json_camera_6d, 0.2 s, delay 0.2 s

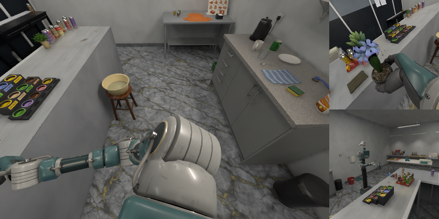R -632 256 469, -73 66 14, -50 -67 55, 63, tips 16 8 124, 23 87 126, 6 85 125, -10 43 56, -22 42 51. Base. Head -76 51. Camera 712, 0 -63 -78
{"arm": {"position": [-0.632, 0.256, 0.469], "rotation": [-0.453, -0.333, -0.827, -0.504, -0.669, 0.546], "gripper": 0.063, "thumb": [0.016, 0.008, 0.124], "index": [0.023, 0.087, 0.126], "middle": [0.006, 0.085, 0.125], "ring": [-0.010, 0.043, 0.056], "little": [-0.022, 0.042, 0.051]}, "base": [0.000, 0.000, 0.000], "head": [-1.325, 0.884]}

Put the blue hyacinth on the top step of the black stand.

{"arm": {"position": [-0.632, 0.256, 0.469], "rotation": [-0.453, -0.332, -0.827, -0.504, -0.669, 0.546], "gripper": 0.049, "thumb": [0.017, 0.024, 0.123], "index": [0.023, 0.079, 0.125], "middle": [0.006, 0.079, 0.125], "ring": [-0.010, 0.043, 0.055], "little": [-0.021, 0.041, 0.052]}, "base": [0.006, -0.022, 0.011], "head": [-1.323, 0.884]}
